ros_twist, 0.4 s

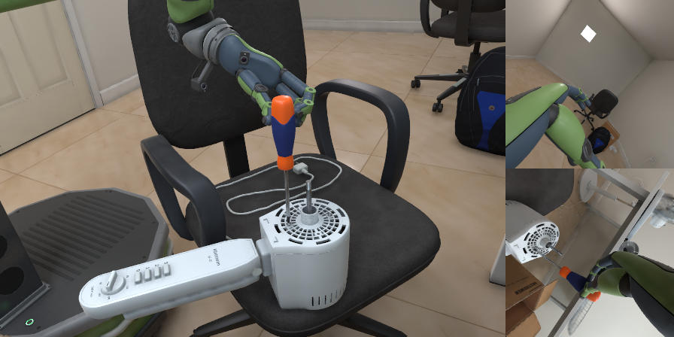R 10 -720 768, -82 -54 -18, 57 -78 -26, 21, tips 25 49 145, 22 87 145, 5 83 146. L 533 -86 1014, 38 -88 -27, -92 -36 -12, 118, tips 15 27 141, 23 -110 144, 6 -110 144. Camera -432 -980 987, 72 47 -52, 50 -86 -10

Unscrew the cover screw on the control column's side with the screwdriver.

right_twist: {linear: {x: -0.027, y: -0.010, z: -0.002}, angular: {x: 0.00, y: -0.01, z: 1.03}}
right_gripper: {position: 0.006}
right_thumb: {thumb_x: 0.000, thumb_y: 0.000, thumb_z: 0.000}
right_index: {index_x: 0.000, index_y: 0.000, index_z: 0.000}
right_middle: {middle_x: 0.000, middle_y: 0.000, middle_z: 0.000}
left_twist: {linear: {x: 0.000, y: 0.000, z: 0.000}, angular: {x: 0.00, y: 0.00, z: 0.00}}
left_gripper: {position: 0.118}
left_thumb: {thumb_x: 0.000, thumb_y: 0.000, thumb_z: 0.000}
left_index: {index_x: 0.000, index_y: 0.000, index_z: 0.000}
left_middle: {middle_x: 0.000, middle_y: 0.000, middle_z: 0.000}
